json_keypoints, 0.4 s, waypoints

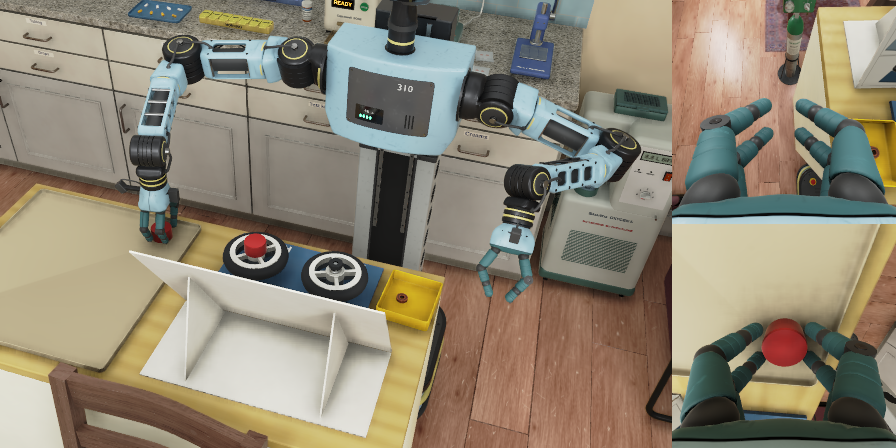R 421 -443 27, 0 1 -100, -99 -16 0, 42, tips 19 -29 131, 19 29 131, -19 29 131, -19 -29 131. L 469 331 142, 65 -1 -76, -1 -100 0, 24, tips 19 20 130, 19 -21 131, -19 -20 131, -19 20 131. Base. Camera 1494 293 1112, -73 -21 -64, -31 95 4
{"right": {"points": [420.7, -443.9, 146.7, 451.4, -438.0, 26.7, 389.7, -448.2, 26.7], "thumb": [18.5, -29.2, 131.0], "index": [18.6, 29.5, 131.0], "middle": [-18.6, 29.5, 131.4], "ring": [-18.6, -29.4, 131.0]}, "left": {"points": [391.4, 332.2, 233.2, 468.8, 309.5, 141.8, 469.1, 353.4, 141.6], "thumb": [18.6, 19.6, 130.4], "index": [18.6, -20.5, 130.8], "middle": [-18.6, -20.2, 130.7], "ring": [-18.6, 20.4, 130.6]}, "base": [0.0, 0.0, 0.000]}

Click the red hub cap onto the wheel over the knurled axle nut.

{"right": {"points": [420.9, -442.8, 147.2, 439.5, -439.8, 27.1, 401.7, -446.4, 27.2], "thumb": [18.5, -21.3, 131.0], "index": [18.6, 21.7, 131.1], "middle": [-18.6, 20.5, 131.4], "ring": [-18.6, -21.5, 131.1]}, "left": {"points": [391.3, 332.6, 233.2, 468.8, 309.6, 141.8, 469.0, 353.8, 141.6], "index": [18.6, -21.2, 131.1], "middle": [-18.6, -20.4, 130.6], "ring": [-18.6, 21.0, 130.5]}, "base": [0.0, 0.3, 0.000]}
